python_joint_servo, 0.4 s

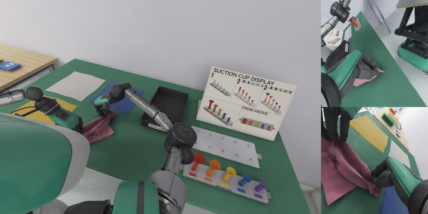R joints 91 29 -75 80 93 -61 -25, 598 0 22, 1 3 -100, 32 95 3, 1, tips 14 35 125, 21 51 126, 4 52 127, -13 47 122, -28 49 109. L joints 104 53 -89 109 121 -69 -59, 436 88 42, 1 -1 -100, 32 95 0, 0, tips 14 -39 125, 22 -52 126, 4 -52 126, -13 -47 122, -28 -49 109. Torso joints 161. Base. Camera 23 -205 619, 74 -11 -67, -4 -99 11
right.servo_j([1.594, 0.507, -1.311, 1.402, 1.632, -1.067, -0.435])
right.gripper.move(0.001)
right.move_thumb(0.014, 0.035, 0.125)
right.move_index(0.021, 0.051, 0.126)
right.move_middle(0.004, 0.052, 0.127)
right.move_ring(-0.013, 0.047, 0.122)
right.move_little(-0.028, 0.049, 0.109)
left.servo_j([1.813, 0.933, -1.559, 1.908, 2.119, -1.205, -1.024])
left.gripper.move(0.000)
left.move_thumb(0.014, -0.039, 0.125)
left.move_index(0.022, -0.052, 0.126)
left.move_middle(0.004, -0.052, 0.126)
left.move_ring(-0.013, -0.047, 0.122)
left.move_little(-0.028, -0.049, 0.109)
torso.move(0.161)
base.move(0.000, 0.000, 0.000)

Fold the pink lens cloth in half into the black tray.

right.servo_j([1.593, 0.506, -1.311, 1.401, 1.632, -1.068, -0.436])
right.gripper.move(0.000)
right.move_thumb(0.017, 0.057, 0.118)
right.move_index(0.020, 0.040, 0.121)
right.move_middle(0.004, 0.045, 0.123)
left.servo_j([1.812, 0.945, -1.554, 1.903, 2.124, -1.217, -1.038])
left.move_thumb(0.017, -0.061, 0.117)
left.move_index(0.020, -0.040, 0.121)
left.move_middle(0.005, -0.047, 0.123)
